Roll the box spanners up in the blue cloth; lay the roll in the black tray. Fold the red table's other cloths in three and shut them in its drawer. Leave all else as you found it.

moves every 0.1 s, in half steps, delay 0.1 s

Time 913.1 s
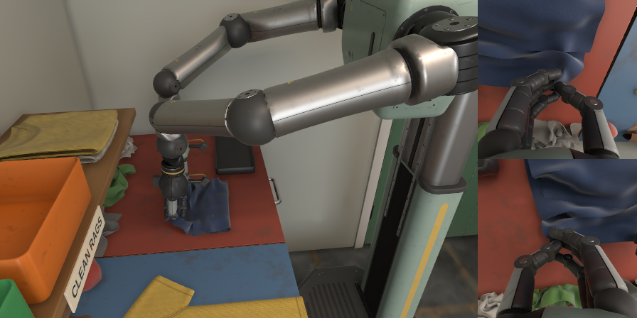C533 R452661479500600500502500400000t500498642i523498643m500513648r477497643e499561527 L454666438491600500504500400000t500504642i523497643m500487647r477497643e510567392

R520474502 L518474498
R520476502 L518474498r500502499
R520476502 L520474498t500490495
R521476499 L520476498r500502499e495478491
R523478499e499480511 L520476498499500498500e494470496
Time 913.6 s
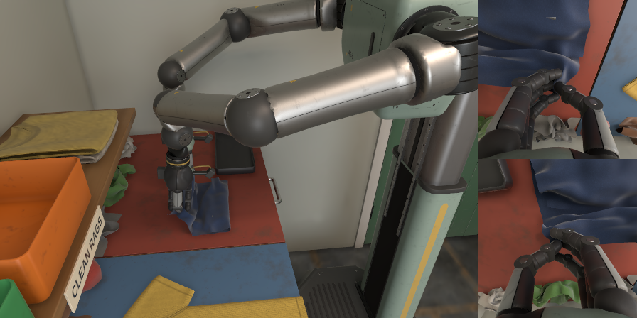C533 R457655480500600500502500400000t500498642i523498643m500513648r477497643e500557534 L459658438491600499504500400000t500503642i523498644m500487647r477498643e509563385

R523480501e499472509 L523476501m500513496e496478495
R525480500e499478511 L523478501501500497500i500501500e499482492
R525480500e502486512 L523480499e496476495
R523480501e501482510 L523480499499500498500e497468497
R523480501e498478507 L525480500499500496500r500502500e499470498
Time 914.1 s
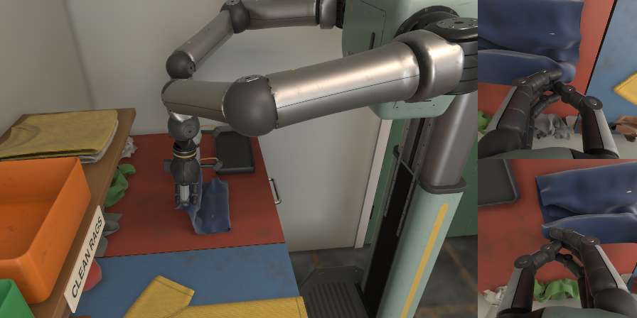C533 R463650480500600500502500400000t500498642i523498643m500513648r477497643e500552537 L464653438493600500504500400000t500503642i523498644m500487648r477499643e509557382

R525482500e501480508 L525480500t500490495e501478496
R527484499e500480506 L525482498e499482496
R529490499e502484506 L525484498501500497500e501484491
R529492499e502488506 L527488499501500496500i500501500m500514495e501486496
R530496501e503490508 L530494501t500490495e501488497
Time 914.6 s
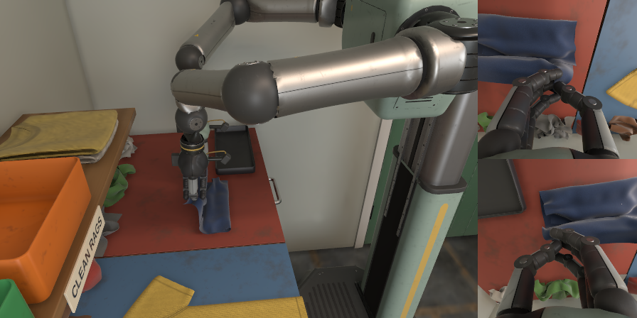C533 R469646480500600500502500400000t500498642i523498643m500513648r477497643e500546540 L471649438495600500504500400000t500503642i523498644m500487648r477500644e509551380

R530500501e503492508 L530498501499500496500e502492499
R530502501 L530500501501500496500e498490501
R530504501 L530502501501500496500t500489495e500486500
R530504501 L530502501m500515495e498492501
R530504501 L530504501499500496500t500489494i500501499r500502499e499500498
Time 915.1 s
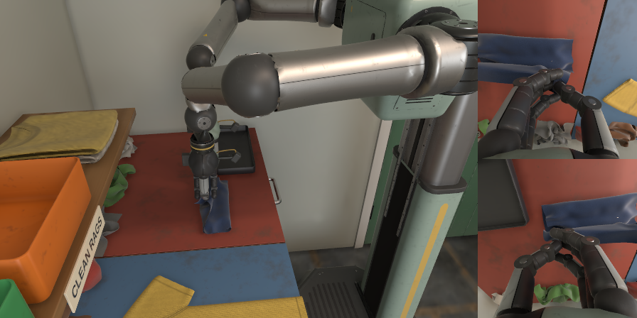C533 R477647480500600500502500400000t500498642i523498643m500513648r477497643e501545542 L478649438499600500504500400000t500503642i523499644m500487648r477500644e509547379

R530508501e500508506 L529508499e501506497
R527510499 L527510499m500516494e501512497
R523510499 L525510500e503510497
R525518498e501516502 L527518499e502514499
R523520501 L525520500502500499500e501514497
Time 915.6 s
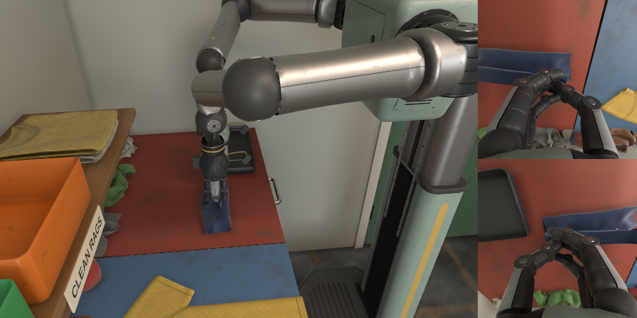C533 R483650480500600501502501400000t500498642i523498643m500513648r477497643e502546544 L485652438500600499504499400000t500502643i523500643m500487648r477501643e509548378

R524520503 L525520500
R521516501498500501500 L523516501
R523516501 L521516499
R521512499 L519514500
R516510499 L517512501
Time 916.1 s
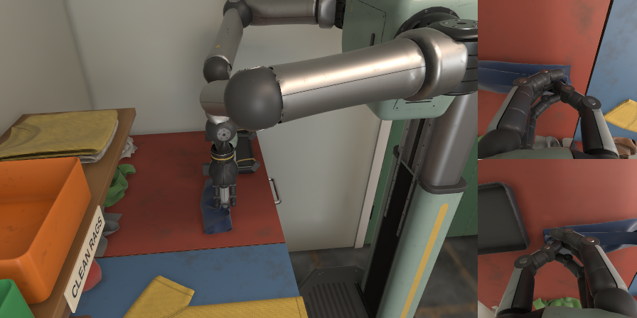C533 R489655481500600500502500400000t500498642i523498643m500513648r477497643e503551545 L491657439500600500504500400000t500502642i523500643m500487648r477501643e509552376

R513508500 L515510499
R508504499
hold
L502498499
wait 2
R504500501501500504500 L504500499499500503500
